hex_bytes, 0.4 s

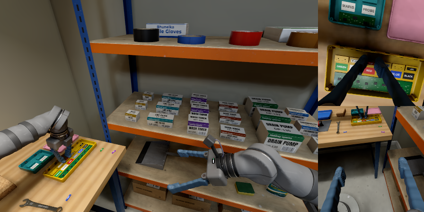R 64 450 335, -78 54 33, 32 -11 94, 124. L -458 576 496, -22 97 6, 28 0 96, 17. Camera 602, 0 50 87, 100 0 0

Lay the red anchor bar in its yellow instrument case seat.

8008008008008008000008077FF802800800800BD9
